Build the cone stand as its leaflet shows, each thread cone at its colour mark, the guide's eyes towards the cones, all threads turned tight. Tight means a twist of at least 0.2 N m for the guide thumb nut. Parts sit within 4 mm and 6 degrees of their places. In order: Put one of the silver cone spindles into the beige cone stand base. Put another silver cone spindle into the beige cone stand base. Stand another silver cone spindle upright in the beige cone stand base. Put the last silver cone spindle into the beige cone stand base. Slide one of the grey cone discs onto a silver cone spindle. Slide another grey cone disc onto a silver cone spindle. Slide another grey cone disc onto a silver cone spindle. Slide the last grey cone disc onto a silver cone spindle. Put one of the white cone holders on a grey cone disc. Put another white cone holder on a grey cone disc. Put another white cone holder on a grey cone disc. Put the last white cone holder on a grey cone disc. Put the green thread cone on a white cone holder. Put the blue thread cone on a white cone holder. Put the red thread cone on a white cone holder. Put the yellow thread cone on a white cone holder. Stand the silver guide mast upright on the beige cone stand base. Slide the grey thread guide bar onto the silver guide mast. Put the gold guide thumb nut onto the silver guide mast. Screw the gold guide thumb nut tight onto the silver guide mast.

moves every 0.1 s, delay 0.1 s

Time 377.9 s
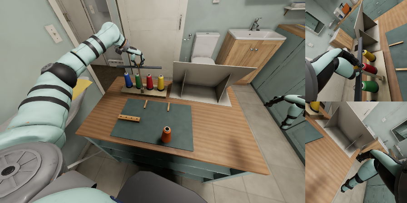C548 R605580303500600500521500598081t513490603i518589604m503590605e626524212 L473576394501600500409501458008t513471603i518457602m505444606e417546324

Lt499501499i500497500m500498499
Lt498501499i500496500m500498499
Lt498502500i500495501m500497500
Lt498508501i501487503m500494501
Lt498511501i501483503m500496500
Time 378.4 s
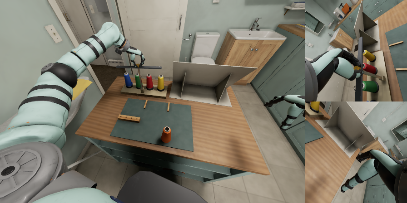C548 R605580303500600500521500598081t513490603i518589604m503590605e626524211 L473576394501600500409501458016t514475603i519452602m505441605e417546324

Lt498511501
Lt499505501i501494501
Lt500500501
hold
hold
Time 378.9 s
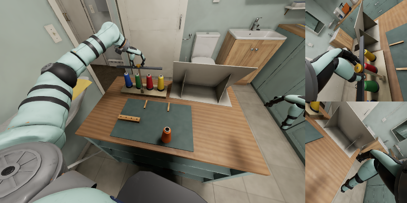C548 R605580303500600500521500598081t513490603i518589604m503590605e626524211 L473576394501600500409501458035t512485605i520437605m505438605e417546323

hold
L499499499500491501500e496496498
L499498499500480501500
L500498499500470500500
L500498499500462500500
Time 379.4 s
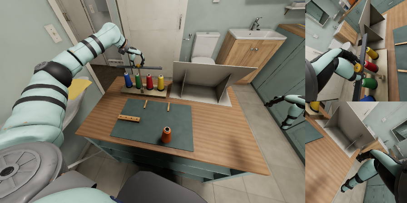C548 R605580303500600500521500598081t513490603i518589604m503590605e626524211 L473576394500600500425499434034t512484605i520438605m505438605e413543321

L500498498500459500500
L500498499501460499500
L501498499501467499500
L501498499500476500500
L500498499500487500500
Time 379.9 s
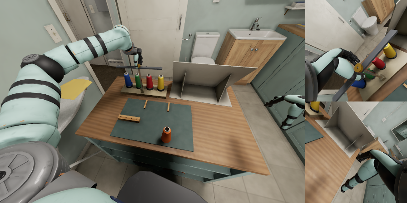C548 R605580303500600500521500598081t513490603i518589604m503590605e626524211 L473576394500600500481500402034t512484605i520438605m505438605e413537321

hold
hold
Lt500495499i500502500m500502500
Lt500493499i500508500m500508500
L500499499i500511500m500511500
Lt500496500i500505500m500505500
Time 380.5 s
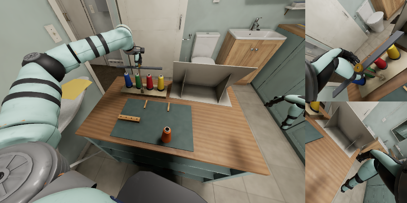C548 R605580303500600500521500598081t513490603i518589604m503590605e626524211 L473576394500600500484500401024t512479604i520442605m505442605e414537321

Lt500501500i500505500m500499500
Lt501490498i499503499m500504498
Lt502480494i498508497m500510496
Lt502478493i498509497m499511496
L499498499500501500500t502482494m499509497
L499498499500505500500t502481494i498510497m500510497
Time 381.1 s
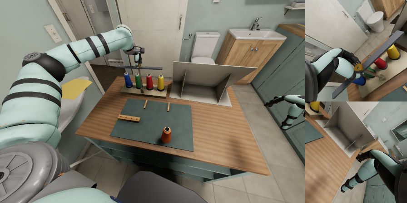C548 R605580303500600500521500598081t513490603i518589604m503590605e626524211 L473576394500600500484500401018t513477604i520446605m505446605e414537321

L500499498500511500500m500510496
L500499498500518500500
L499498499500523500500
L498499499500525500500
L499499499500524500500t498481494i499510497e500504500
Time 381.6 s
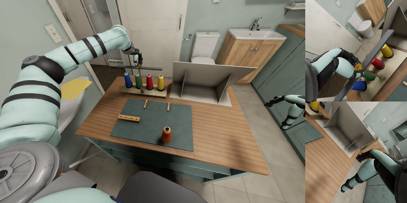C548 R605580303500600500521500598081t513490603i518589604m503590605e626524211 L473576394500600500455500411017t515476604i519447605m504446605e411540320

L499498499500520500500t497480493i499510497m500510496
L499498498500515500500t496482494i499509497
L500498498500508500500t496481493i499510497
Lt496479492i499511496m501512495
Lt496476490i498512495m501513494
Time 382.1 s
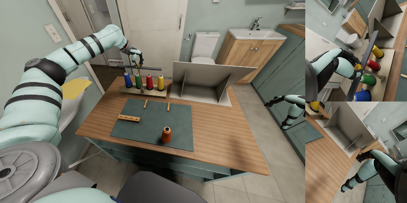C548 R605580303500600500521500598081t513490603i518589604m503590605e626524211 L473576394500600500432500427015t516475604i520448605m505446605e412540320

Lt496475489i498513495m500514494
L499499499500501500500
L499498499500508500500t495475489m500514494
L499498499500514499500
L499498499500510499500
L498498499500504500500i498509497m500515493
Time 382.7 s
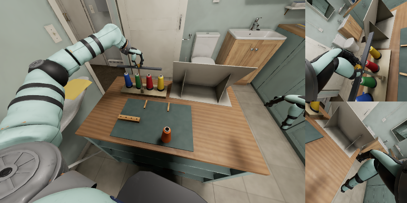C548 R605580303500600500521500598081t513490603i518589604m503590605e626524211 L473576394500600500423500436013t516474604i520450604m505446605e413542321

hold
L499498499t493476490
Lt496482493i499507497m500512495
Lt498494498i500502499m500504498
Lt500501500i500499500m500499500
Li500499500m500499500
Lt499502500i499498500m500498500
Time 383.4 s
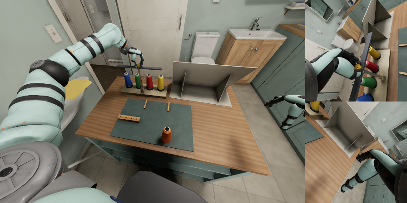C548 R605580303500600500521500598081t513490603i518589604m503590605e626524211 L473576394500600500422500437016t517476604i521448605m504444606e413542321

Lt499502500i500498500m500498500
Lt498506500i500493500m500495500
Lt497507500i500491500m501494499
Li500492501m501496500
Lt498503501
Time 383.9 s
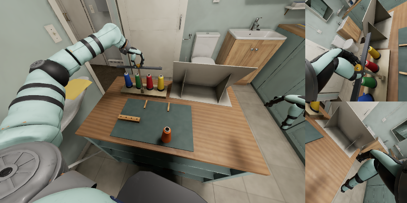C548 R605580303500600500521500598081t513490603i518589604m503590605e626524211 L473576394500600500422500437030t515482604i520441605m505438605e413542321

hold
Lt499501500
hold
Lt499500500
hold
L500496499t499502500i500497500m500498500
L499484498t500508500i500492500m500492500
L499472495t500510500i500490500m500490500
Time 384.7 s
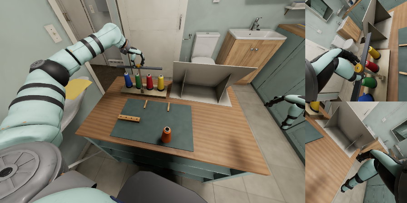C548 R605580303500600500521500598081t513490603i518589604m503590605e626524211 L473574394500600500422500437036t513485605i520436606m505436606e413541321

L496467482
L493468468
L492476463
L492484463
L493489470
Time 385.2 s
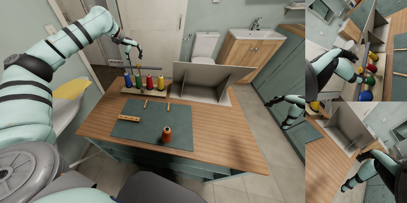C548 R605580303500600500521500598081t513490603i518589604m503590605e626524211 L470560381500600501422501437054t513494605i520427606m505427606e402534314

L495492478
L497495486
L499497492
hold
L499498498
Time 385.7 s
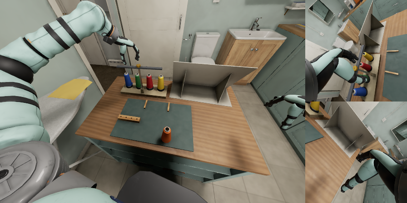C548 R605580303500600500521500598081t513490603i518589604m503590605e626524211 L469557372500600500422500437054t513494605i520427606m505427606e398532310

L499498498
hold
hold
hold
hold
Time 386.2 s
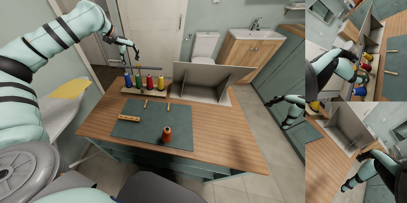C548 R605580303500600500521500598081t513490603i518589604m503590605e626524211 L469557372500600500422500437054t513494605i520427606m505427606e398532310

hold
hold
hold
hold
hold
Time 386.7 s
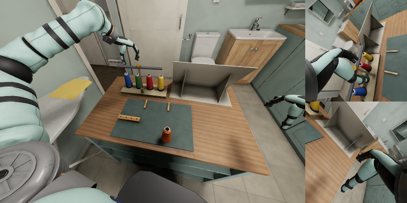C548 R605580303500600500521500598081t513490603i518589604m503590605e626524211 L469557372500600500422500437054t513494605i520427606m505427606e398532310

done
